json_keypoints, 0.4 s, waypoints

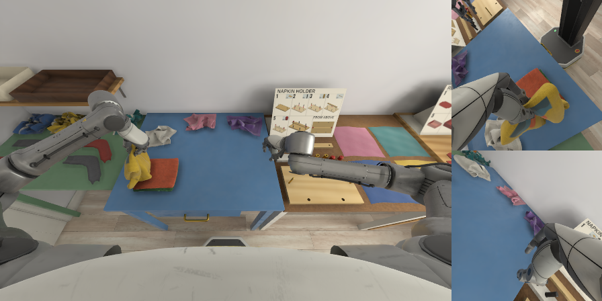R 544 -205 920, 0 -1 -100, 94 35 -1, 24, tips 14 23 134, 16 78 135, 7 47 80, -11 43 71. L 497 395 1001, 0 55 -83, -1 83 55, 0, tips 17 -41 135, 27 -54 136, 6 -55 136, -11 -52 131. Base. Head 0 54. Camera 128 1 1529, 58 0 -81, 0 -100 0
{"right": {"points": [544.3, -204.0, 1040.5, 523.3, -212.2, 920.6, 564.4, -197.0, 920.4], "thumb": [14.0, 22.7, 134.3], "index": [16.2, 78.1, 135.4], "middle": [7.1, 47.2, 80.4], "ring": [-10.9, 43.2, 71.0]}, "left": {"points": [496.5, 329.0, 1100.5, 496.5, 403.7, 1006.1, 496.7, 387.1, 995.0], "thumb": [16.8, -40.6, 135.4], "index": [27.0, -54.5, 135.9], "middle": [6.4, -55.0, 136.4], "ring": [-10.9, -51.8, 131.2]}, "base": [0.0, 0.0, 0.000], "head": [0.001, 0.943]}

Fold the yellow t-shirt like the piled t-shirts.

{"right": {"points": [544.4, -204.3, 1040.5, 523.3, -212.4, 920.6, 564.5, -197.2, 920.4], "thumb": [13.5, 23.1, 134.2], "index": [16.1, 78.2, 135.4], "middle": [7.1, 47.1, 80.4]}, "left": {"points": [497.1, 362.8, 1130.3, 496.2, 426.4, 1028.1, 496.3, 408.6, 1018.9], "thumb": [19.6, -62.5, 127.8], "index": [22.1, -42.6, 131.5], "middle": [5.9, -47.8, 132.8], "ring": [-10.9, -51.7, 131.1]}}
